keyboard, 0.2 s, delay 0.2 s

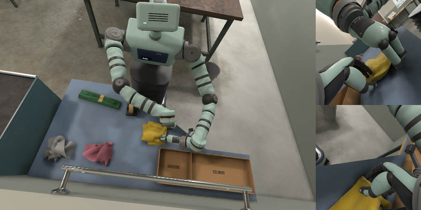R 145 848 264, -39 92 6, 91 39 -12, 21, tips 13 23 105, 18 56 106, 4 56 105. L 138 853 186, -38 92 12, 92 39 -9, 21, tips 13 -23 104, 18 -56 105, 3 -56 105. Base. Camera 875, 10 90 43, 99 -11 0

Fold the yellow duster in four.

R> a8 r18 w1 k1 e4 l5 z6 thumb 0 -1 0 index 0 1 0 middle 0 1 0 L> d1 r18 s2 q4 l4 z7 index 0 -1 0 middle 0 -1 0
